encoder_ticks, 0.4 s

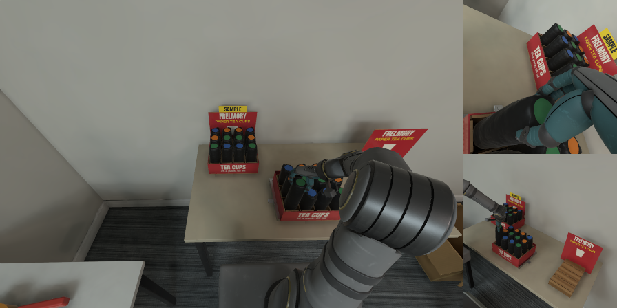R joints 19 10 -14 121 51 53 -110, 410 -96 978, 0 0 -100, 71 71 0, 37, tips 13 13 105, 18 62 106, 3 63 105. Torso joints 567. Base. Camera 20 157 1541, 70 -2 -71, -2 -100 0
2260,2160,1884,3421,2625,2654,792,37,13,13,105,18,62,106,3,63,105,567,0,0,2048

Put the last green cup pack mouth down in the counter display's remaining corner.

2279,2251,1906,3447,2719,2587,664,21,14,28,102,18,53,104,3,57,103,567,0,0,2048
